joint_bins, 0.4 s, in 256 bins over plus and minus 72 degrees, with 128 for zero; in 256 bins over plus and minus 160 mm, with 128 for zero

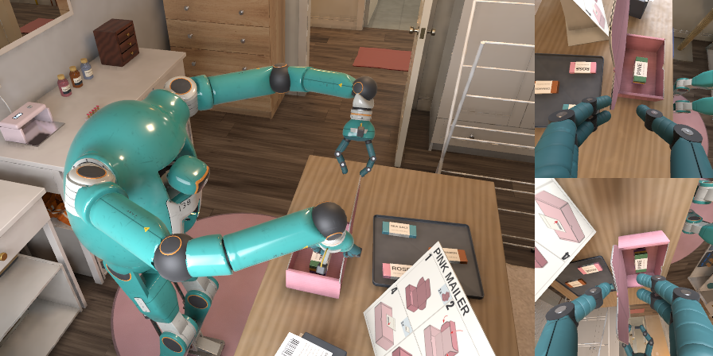R joints 88 47 -57 60 108 -85 -144, 591 -126 243, 2 50 -86, -100 6 1, 35, tips 0 -27 146, 12 25 147, -12 25 147. L joints 84 57 -58 66 -68 85 -147, 577 207 236, 4 -49 -87, -99 -11 2, 34, tips 0 26 145, 12 -25 147, -12 -25 146. Torso joints 487. Base. Camera 690 -886 1061, -26 74 -62, 95 31 -2

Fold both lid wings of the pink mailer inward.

133 117 127 105 127 121 108 70 128 128 128 128 128 128 128 128 128 130 120 128 112 128 133 115 68 128 128 128 128 128 128 128 128 128 128 128 128 128
